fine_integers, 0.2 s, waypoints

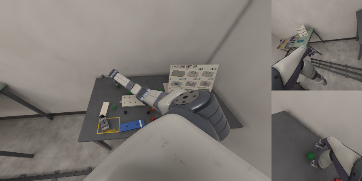R 703 -380 62, 0 0 -100, 76 -65 0, 38, tips 15 20 124, 24 73 125, 6 73 125, -10 40 66, -21 39 60. L 332 511 484, 0 0 -100, -100 0 0, 96, tips 15 12 123, 21 -106 124, 4 -106 125, -13 -107 122, -28 -104 102. Base. Head -45 50. Camera 105 -54 722, 45 -45 -77, -71 -71 0
70252,-37971,6191,28479,13183,6,3751,1542,2033,12405,2368,7289,12527,624,7279,12532,-981,4015,6581,-2143,3883,5950,33189,51091,48411,-22211,22216,13,9600,1500,1197,12309,2112,-10565,12424,399,-10619,12530,-1257,-10691,12154,-2816,-10436,10223,0,0,0,-7836,8742

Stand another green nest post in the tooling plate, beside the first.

70101,-37961,4891,28553,13218,-42,3734,1551,2027,12407,2365,7263,12523,620,7251,12502,-985,4026,6575,-2103,3914,5959,33178,51083,48420,-22207,22217,18,9600,1500,1195,12310,2112,-10563,12425,399,-10616,12531,-1257,-10692,12153,-2816,-10435,10223,2,4,-2,-7813,8740
